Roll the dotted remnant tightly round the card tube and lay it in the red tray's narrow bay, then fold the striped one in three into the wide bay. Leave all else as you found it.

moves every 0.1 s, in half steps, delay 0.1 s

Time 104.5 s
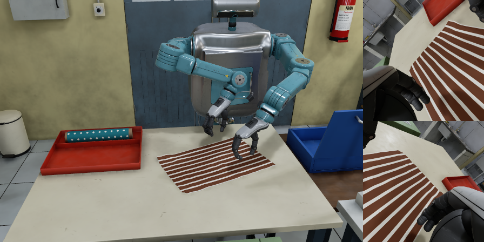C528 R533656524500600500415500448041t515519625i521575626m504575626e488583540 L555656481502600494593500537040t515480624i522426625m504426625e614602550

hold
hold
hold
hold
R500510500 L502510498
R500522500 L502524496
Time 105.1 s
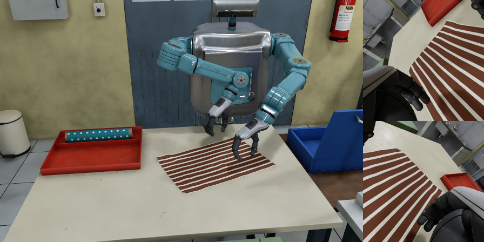C528 R534656524500600500414500448041t515519625i521575626m504575626e488584540 L555656480503600494593500537040t515480624i522426625m504426625e615603550

R500538498 L502540494500502500500
R500550498500498498500 L502548494
R500550498 L502548496
R500542500 L500540498
R500530500 L500530498
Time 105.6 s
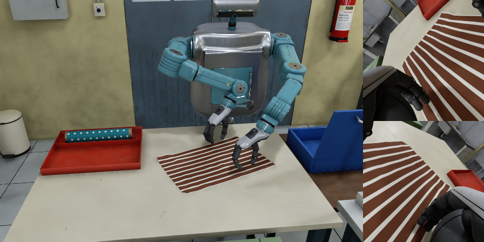C528 R534667523501600500415500448041t515519625i521575626m504575626e490591540 L555667479503600494593500536040t515480624i522426625m504426625e609608551

R500518500 L500520500
R500508500 L500508500
L500502500
R500502500 Li500500501
hold
Li499500501
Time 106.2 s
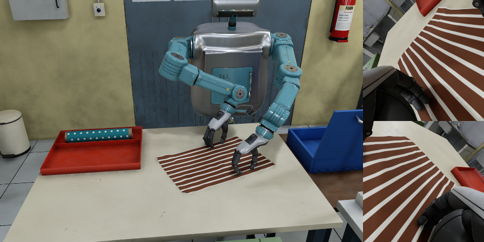C528 R534670523500600500415500448041t515519625i521575626m504575625e490592540 L555670479502600493593500536039t515481624i521426626m504426625e607610552

hold
R500504500 L500506500500500500500
L502506498
Rm499500500
R500506500t500506500i500494500m500495500 Lt500496500i500505500m500504500
L502508500t500495500i500506500
Ri500494500m500495500 Lm500505500
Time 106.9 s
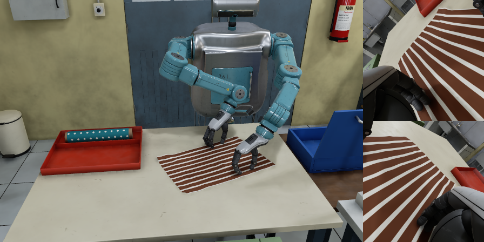C528 R534670523500600500415500448035t515522625i521571626m504571625e490592540 L555670479502600493593501536034t515478624i521429626m504429625e607610552

Rt500505500i500493500m500495500 L502508500t500496500i501507499m500505500
Rt500505500i500493500m500495500 Lt500496500i501507499m500505500
Ri500493499m500495500 Lt500496500i500506500m500505500
R500504500t500505500i500492499m500495500 Lt500496500i500504500m500505500
Rt500506500i500493500m500495500 Lt500496500i500504500m500505500
